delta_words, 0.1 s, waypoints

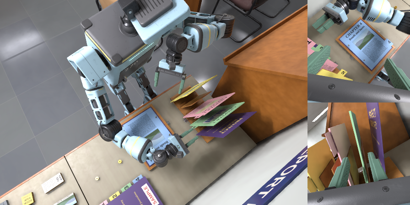R 185 987 285, 81 0 58, 54 37 -75, 38. L 53 816 462, -16 81 -57, -93 8 37, 110. Base. Camera 1195, -2 90 43, 100 2 0

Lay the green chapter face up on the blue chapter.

R right 20 away 20 tipaway 0 L right 1 down 1 tipaway 0 B500500500
